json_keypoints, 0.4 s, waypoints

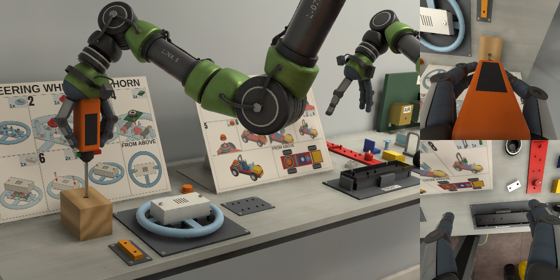R 618 -139 193, 14 5 -99, 30 -95 0, 126, tips 0 -75 146, 12 74 147, -12 74 147. L 402 597 189, 0 0 -100, -30 95 0, 35, tips 0 26 145, 12 -27 146, -12 -27 146. Base. Camera -691 721 524, 90 -32 -28, -31 -95 7
{"right": {"points": [601.6, -144.0, 311.9, 596.3, -68.9, 193.3, 640.6, -208.2, 193.2], "thumb": [0.0, -74.8, 145.6], "index": [11.5, 73.6, 146.7], "middle": [-11.5, 73.6, 146.7]}, "left": {"points": [401.4, 596.8, 309.1, 393.3, 623.8, 189.2, 410.0, 571.0, 189.0], "thumb": [0.0, 25.5, 144.6], "index": [11.5, -27.0, 146.0], "middle": [-11.5, -26.9, 145.9]}, "base": [0.0, 0.0, 0.000]}

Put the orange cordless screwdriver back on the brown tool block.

{"right": {"points": [601.7, -145.1, 311.6, 596.5, -69.9, 193.0, 640.8, -209.1, 192.8]}, "left": {"points": [403.3, 596.6, 296.4, 397.0, 616.4, 176.4, 408.9, 577.6, 176.3], "thumb": [0.0, -5.0, 131.0], "index": [11.5, -0.6, 136.4], "middle": [-11.5, -2.0, 137.2]}, "base": [0.4, -0.3, 0.000]}
